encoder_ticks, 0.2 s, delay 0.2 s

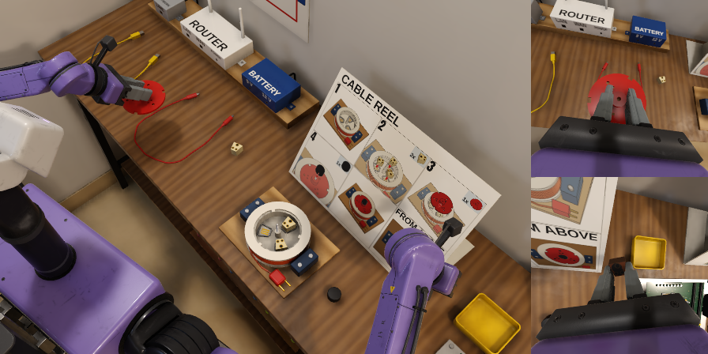R joints 154 96 42 110 34 109 -25, 477 -526 113, 37 -26 -89, 2 -96 29, 22. L joints 149 85 52 137 59 78 19, 473 256 179, 67 -17 -72, -24 -97 0, 25. Torso joints 590. Camera -13 -525 1089, 42 36 -83, 60 -80 -4
3795,3142,2525,3304,2438,3283,1762,22,3738,3012,2644,3607,2714,2939,2268,25,590

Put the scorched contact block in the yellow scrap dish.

3773,3198,2519,3161,2433,3067,2052,0,3738,3013,2643,3607,2713,2939,2268,0,590
